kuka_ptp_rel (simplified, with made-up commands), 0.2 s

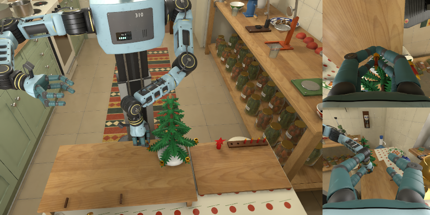R joints 103 106 -112 114 163 -55 -1, 419 -292 478, 42 89 -21, 91 -43 0, 50, tips 19 -33 131, 19 33 131, -19 33 131, -19 -33 131. L joints 53 -4 -80 63 45 -88 40, 449 -48 158, 7 13 -99, -90 44 -1, 0, tips 19 5 130, 19 -6 130, -19 -10 131, -19 10 131. Torso joints 850. Base. Camera 1089 -117 948, -72 18 -67, 26 97 -2

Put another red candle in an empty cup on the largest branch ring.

R: PTP_REL {A1 0.00, A2 -0.08, A3 -0.02, A4 -0.06, A5 0.03, A6 0.02, A7 -0.01}
L: PTP_REL {A1 0.00, A2 -0.04, A3 0.02, A4 -0.10, A5 0.00, A6 0.03, A7 -0.06}
L: SET_thumb({thumb_x 0.0, thumb_y 8.5, thumb_z 3.2})
L: SET_index({index_x 0.0, index_y -11.2, index_z 5.1})
L: SET_middle({middle_x 0.0, middle_y -10.2, middle_z 5.1})
L: SET_ring({ring_x 0.0, ring_y 10.0, ring_z 5.0})
